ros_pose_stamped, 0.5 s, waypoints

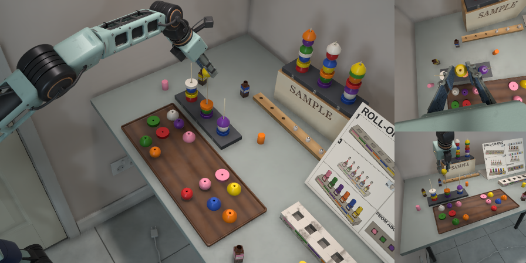R 837 62 225, 50 1 -87, 3 -100 1, 34. Camera 197 -749 1091, 39 53 -75, 80 -60 -1
pose: {position: {x: 0.8368, y: 0.0621, z: 0.2253}, orientation: {x: -0.966, y: -0.014, z: -0.258, w: 0.000}}
gripper: {position: 0.0340}

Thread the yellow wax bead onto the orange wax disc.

pose: {position: {x: 0.8351, y: 0.0620, z: 0.1922}, orientation: {x: -0.966, y: -0.014, z: -0.258, w: 0.000}}
gripper: {position: 0.0301}
